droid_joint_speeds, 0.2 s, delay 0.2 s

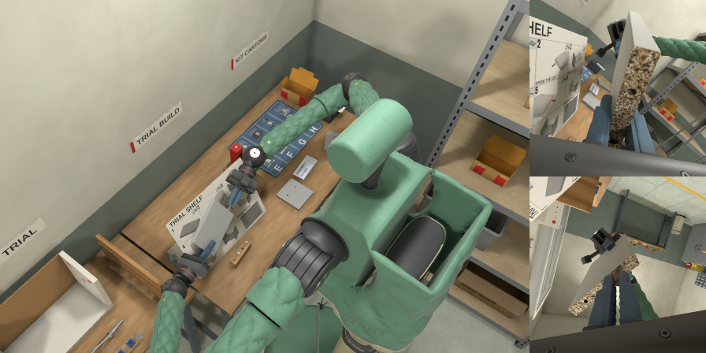R joints 61 46 -94 122 -44 26 68, 501 60 1129, -25 93 -26, -80 -35 -48, 6. L joints 3 72 -45 123 -8 40 -99, 464 218 1095, 14 -99 4, -87 -10 49, 16. Torso joints 934. Base. Camera -150 740 2596, 35 -47 -81, -77 -63 4

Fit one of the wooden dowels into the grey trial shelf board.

[0.01, 0.01, 0.00, 0.00, 0.00, 0.01, 0.01, 0.81, 0.00, 0.00, 0.00, 0.00, 0.00, 0.00, 0.00, 1.00, 0.000, 0.000, 0.000, 0.00]
